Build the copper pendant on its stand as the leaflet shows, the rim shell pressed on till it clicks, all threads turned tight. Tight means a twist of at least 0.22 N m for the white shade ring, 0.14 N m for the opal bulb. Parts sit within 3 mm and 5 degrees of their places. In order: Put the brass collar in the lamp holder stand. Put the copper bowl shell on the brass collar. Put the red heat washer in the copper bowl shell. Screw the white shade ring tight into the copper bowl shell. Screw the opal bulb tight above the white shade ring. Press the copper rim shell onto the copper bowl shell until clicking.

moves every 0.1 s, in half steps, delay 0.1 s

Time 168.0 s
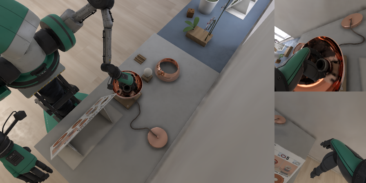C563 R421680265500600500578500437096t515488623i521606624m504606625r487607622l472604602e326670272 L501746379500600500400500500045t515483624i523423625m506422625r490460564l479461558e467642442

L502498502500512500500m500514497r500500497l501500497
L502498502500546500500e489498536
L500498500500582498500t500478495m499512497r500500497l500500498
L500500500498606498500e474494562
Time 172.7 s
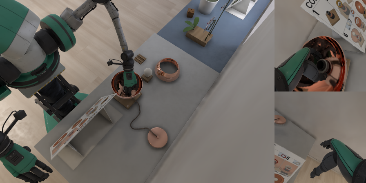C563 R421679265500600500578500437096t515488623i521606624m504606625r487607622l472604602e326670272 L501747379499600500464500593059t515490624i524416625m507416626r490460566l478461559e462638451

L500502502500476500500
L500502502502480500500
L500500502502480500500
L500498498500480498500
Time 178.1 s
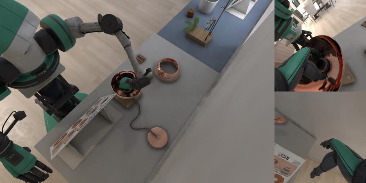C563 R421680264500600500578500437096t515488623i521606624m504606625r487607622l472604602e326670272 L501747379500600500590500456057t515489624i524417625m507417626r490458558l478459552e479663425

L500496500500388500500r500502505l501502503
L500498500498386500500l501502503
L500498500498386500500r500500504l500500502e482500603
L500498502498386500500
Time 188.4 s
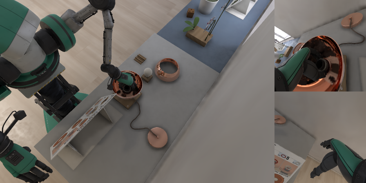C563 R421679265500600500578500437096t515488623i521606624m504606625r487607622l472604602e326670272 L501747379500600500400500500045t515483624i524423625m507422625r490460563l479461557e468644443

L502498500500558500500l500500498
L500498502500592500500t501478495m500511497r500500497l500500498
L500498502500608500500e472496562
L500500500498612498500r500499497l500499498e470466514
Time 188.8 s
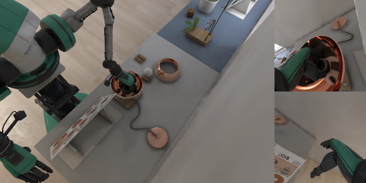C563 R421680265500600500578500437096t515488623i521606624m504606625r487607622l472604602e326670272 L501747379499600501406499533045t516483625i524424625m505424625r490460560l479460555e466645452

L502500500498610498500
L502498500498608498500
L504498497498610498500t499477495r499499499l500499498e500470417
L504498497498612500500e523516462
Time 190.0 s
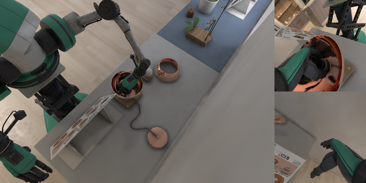C563 R421679265500600500578500437096t515488623i521606624m504606625r487607622l472604602e326670272 L500748380500600500588500547045t516483624i524424626m507423625r490458556l478459551e476656439

L501500496500614500500
L499500496500614500500e508528444
L499500496500614498500
L499500496500596500500e499506464
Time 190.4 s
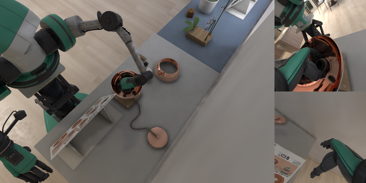C563 R421679265500600500578500437096t515488623i521606624m504606625r487607622l472604602e326670272 L501748380500600500596500472045t515483624i524424625m507423625r490457556l478459551e479662426

L497500496500558500500
L497500496500522500500
hold
hold
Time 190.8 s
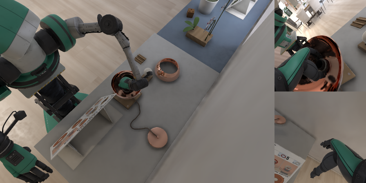C563 R421679265500600500578500437096t515488623i521606624m504606625r487607622l472604602e326670272 L501748380499600500574500433045t515483624i524424625m507423625r490457556l478459551e478662422

Lt499481497i499509499m500509498
L498500498500498500500t500492499i500504499m500504499
Lt500501500i500499500m500499500
L498500498500498500500t500501500
L498500498500498498500t500501500i499498500m500498500
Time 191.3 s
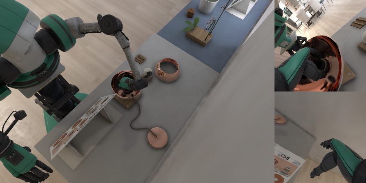C563 R421679265500600500578500437096t515488623i521606624m504606625r487607622l472604602e326670272 L501748380499600500575501434046t515484624i524423625m507422625r490457556l478459551e478662422

L498500498500490500500t500502500i500498500m500498500
L500500498500458500500t500504500i500495500m500496500r500500501
L500498500500420500500t500505500i500495500m500496500r500501502l501502503
L502498502500396500500t500503500r500502506l500502505
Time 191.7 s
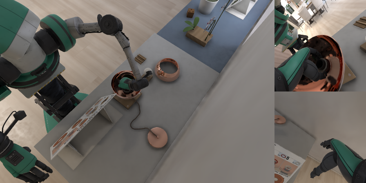C563 R421679265500600500578500437096t515488623i521606624m504606625r487607622l472604602e326670272 L501748379500600500582500442052t515487624i524420625m507420626r490457556l478459551e479663422

L502498502500388500500r500501504l500501504
L500498500500386500500r500501506l500501506e496502587
L500498500498386500500r500501505
L500498500498386500500
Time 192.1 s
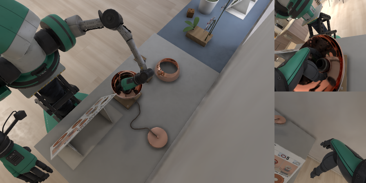C563 R421679265500600500578500437096t515488623i521606624m504606625r487607622l472604602e326670272 L501748379501600501599499512058t515490624i524417625m507417625r490459561l478460556e479663435

L500496500498386500500
L498496500498386500500r500500501
L498496498498388500500
L498498498498388500500
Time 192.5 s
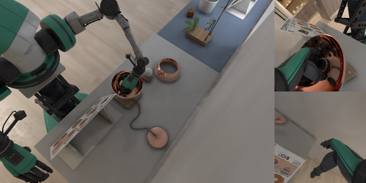C563 R421679265500600500578500437096t515488623i521606624m504606625r487607622l472604602e326670272 L501748379500600501562499578058t515490624i524417625m507417625r490460565l478461559e474661454

L497500496498388500500
L497500496498388500500
L498498498500392500500
L500498502500420500500
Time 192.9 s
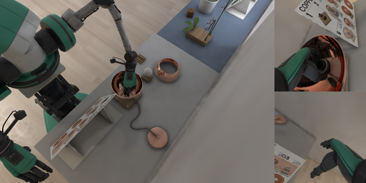C563 R421679265500600500578500437096t515488623i521606624m504606625r487607622l472604602e326670272 L501748379499600500490500599058t515490624i524417625m507417625r490460566l479461559e466650460

L500500502502454498500
L500502500502474500500
L500500502502478500500
L500500500500478500500
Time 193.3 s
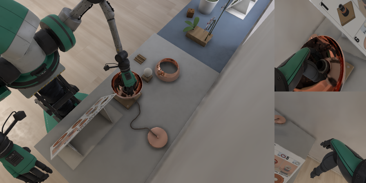C563 R421680265500600500578500437096t515488623i521606624m504606625r487607622l472604602e326670272 L501748379500600500451500587058t515490624i524417625m507417625r490460566l479461559e461636446

L500498498500478498500e495488480
L498500498500478500500e499494492
L498500502500478500500e500498498
L498502502500476500500e499498496
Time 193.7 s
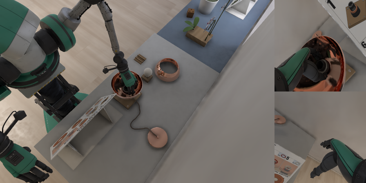C563 R421679265500600500578500437096t515488623i521606624m504606625r487607622l472604602e326670272 L501747378500600500438500578058t515490624i524417625m507417625r490460566l479461559e460633442

L500500500500468500500e499500494
L500500498500438500500e505504491
L500500498500410500500t500496500i500503500m500504500e520520497
L498500500502394502500t500491500i500509500m500509500e541546506
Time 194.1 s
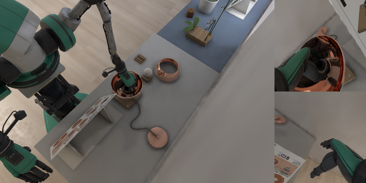C563 R421680265500600500578500437096t515488623i521606624m504606625r487607622l472604602e326670272 L501748378500600499420501560058t515490624i524417625m507417625r490460566l479461559e460633441

L498500502502398502500t500498500i500501500m500502500e551562507
L499500504502434502500t500493499i500503499m500503499r500500499
Lt501487498i499504499m499506498r500500497l501499498
Lt501477496i499511499m499511497
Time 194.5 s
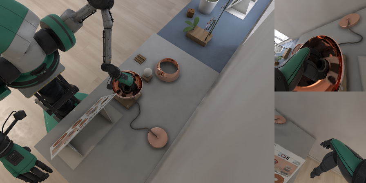C563 R421680265500600500578500437096t515488623i521606624m504606625r487607622l472604602e326670272 L501748379499600500400499501050t515485624i524421625m507421625r490460566l479461559e467642441

L500496498500502498500r500500497l501499497
Lt502478496i499510499m500511498r500500497
L502498500500512500500l500500498e495494507
L502498500500546500500i499511498m500512497r500500497l500500498
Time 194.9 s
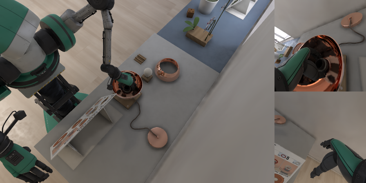C563 R421679265500600500578500437096t515488623i521606624m504606625r487607622l472604602e326670272 L500748379500600500400500500045t515482624i523423625m506422625r490460562l479460556e468642441

L502498500498584500500m500511497l500500498e481498565
L502498500498606500500r500500497l500499498
L502498500498612500500e472482534
L502498498498612498500i500509499m500510498r500499498l500499498
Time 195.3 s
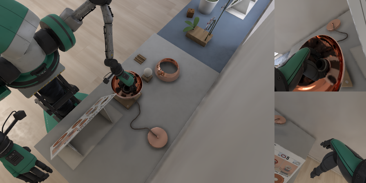C563 R421679265500600500578500437096t515488623i521606624m504606625r487607622l472604602e326670272 L501748379499600500411499545045t515483624i523424625m506424625r491460559l479460554e464641450

L502498498498614498500
L501496496498614498500e503484451
L501498496498614500500t500477495m500508497r499499499l500499499e525518476
L500498498498614500500e540552509
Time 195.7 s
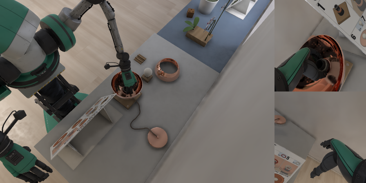C563 R421679265500600500578500437096t515488623i521606624m504606625r487607622l472604602e326670272 L501748379501600500468500595045t516485625i524425625m506425625r491459557l479459552e462636444

L500498498498614500500e547570516
L502498498500612500500t499476495m500507498r500498499e549576505
L502498498500612500500
L502498498500612500500e541562460
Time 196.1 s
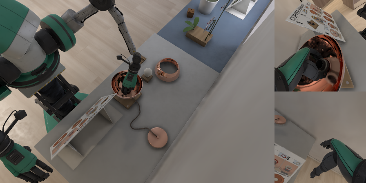C563 R421679265500600500578500437096t515488623i521606624m504606625r487607622l472604602e326670272 L500748379500600500544500590045t516484624i524425625m506425625r490458556l478458551e470647446

L502498498498614500500e535558447
L502498498498614500500e528550440
L500498498500614500500e520536427
L500500498500612500500e513530432
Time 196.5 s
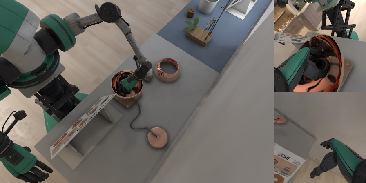C563 R421679265500600500578500437096t515488623i521606624m504606625r487607622l472604602e326670272 L501748380500600500594500533045t516483624i524423626m506423625r490457556l478458551e477658436

L498500498500612500500t499479495i499511498m500511497e507522436
L498500498500614500500e503516449
L498500498502606500500
L498500500502568500500t495479495m501510497
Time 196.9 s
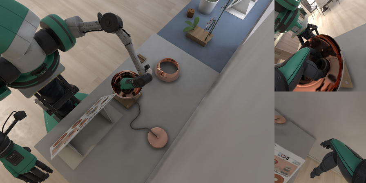C563 R421679265500600500578500437096t515488623i521606624m504606625r487607622l472604602e326670272 L501748379500600499591500458044t518482624i524423625m506424625r490457556l478458551e479662424

L500498502
Lt488479495m502508498
hold
Lt487479495
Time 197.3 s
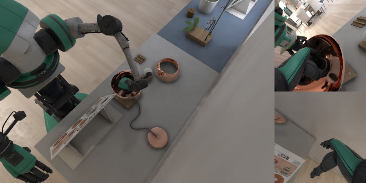C563 R421680264500600500578500437096t515488623i521606624m504606625r487607622l472604602e326670272 L501748379500600500575500434043t522482624i524423625m505425625r490457556l478458551e478662421

L500500502500524500500e498498500
L501500504500558498500t486479495
L501500504500564498500e498494498
L500498500500538500500
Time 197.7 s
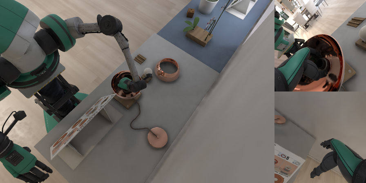C563 R421679265500600500578500437096t515488623i521606624m504606625r487607622l472604602e326670272 L501748379500600500564500423043t520482624i524424625m505424625r490457556l478458551e478662420

hold
hold
Lt490481496i500508499
Lt493491498i500504499m501504499
Lt499500500i499500500m500501500
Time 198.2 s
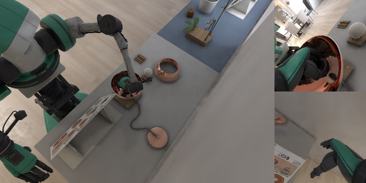C563 R421679265500600500578500437096t515488623i521606624m504606625r487607622l472604602e326670272 L501748380500600500552500415043t521481624i524424625m506424625r490457556l478458551e478662420

Lt499501500i500499500m500499500
Lt499502500i500499500m500498500
L498500498t498502500i500498500m500498500
L498500500500502500500t498503500i500497500m500497500
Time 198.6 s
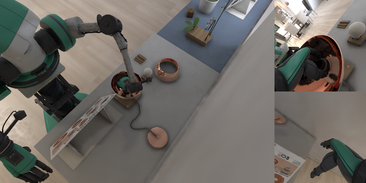C563 R421679265500600500578500437096t515488623i521606624m504606625r487607622l472604602e326670272 L501748379500600500551500414047t522484624i524422625m505422626r490457556l478458551e478661420

Lt496508500i500493500m500494500r500501502l500500502
Lt495506500i500494500r500502506l501502505
Li500496500m501496500r500502504l501503505
Lt496502500i500499500r500502507l501502505
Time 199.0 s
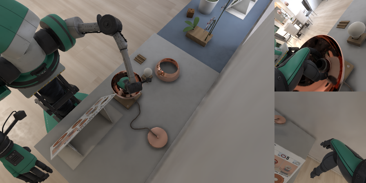C563 R421679265500600500578500437096t515488623i521606624m504606625r487607622l472604602e326670272 L501748380500600500550500413059t518490624i523416625m506416626r490458559l478459554e478661420

Ll500500503
Lt497501500r500501505l500500502
Lr500500502l500500502
hold
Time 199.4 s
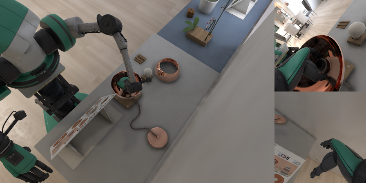C563 R421679265500600500578500437096t515488623i521606624m504606625r487607622l472604602e326670272 L501748380500600500550500414060t514490624i523416625m506415626r490460566l479461558e478661420

Lt499501500
hold
Lt500501500
L500502500
L502502500i501499500
hold
Lt501502500
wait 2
L500502502500458500500t502502500
L500502502500414500500
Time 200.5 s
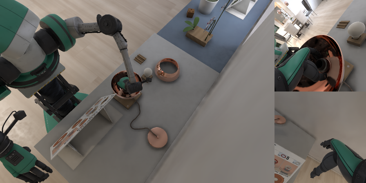C563 R421679265500600500578500437096t515488623i521606624m504606625r487607622l472604602e326670272 L501748379500600500551500414060t514490624i524416625m506415626r490460566l479461559e478661420

L502502502500390502500t502502500
L502502502500388502500i499499500
L502502502500388502500i499500500e503510564
L502496502500394500500t502503500
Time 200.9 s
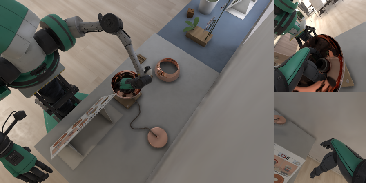C563 R421679265500600500578500437096t515488623i521606624m504606625r487607622l472604602e326670272 L501748379500600500595500470060t514490624i524415625m506415626r490460566l479461559e479664425

L502480502500428502500t502503500
L505458503498466502500t502506500i500498500m500498500
L505436505498482500500t500506500i500494500m500494500
L508420511500476500500t499504500
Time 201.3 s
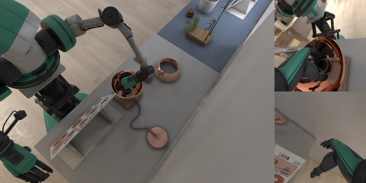C563 R421679265500600500578500437096t515488623i521606624m504606625r487607622l472604602e326670272 L501743380500600500599500512065t516494624i524415625m507414626r490460566l479461559e479663436

L517406518500458500500e482474557
L526404529500442502500i500499500e478482572
L540414543500432500500
L552436557500430502500
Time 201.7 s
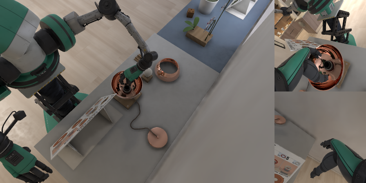C563 R421679265500600500578500437096t515488623i521606624m504606625r487607622l472604602e326670272 L505725384500600500591500542072t515497624i524410625m507410626r490460566l479461559e475658447

L566458567500430500500
L575478574500430500500
L578496578502430500500
L576512578500430500500
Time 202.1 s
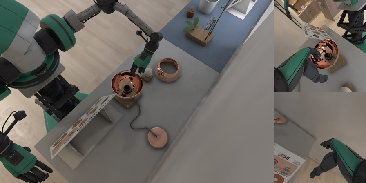C563 R421679265500600500578500437096t515488623i521606624m504606625r487607622l472604602e326670272 L518718397500600499560501580073t515497624i524410625m507410626r490460566l479461559e470659461

L569534571500430500500
L561552562500430500500e483544549
L545570546502436500500
L531578532502444500500
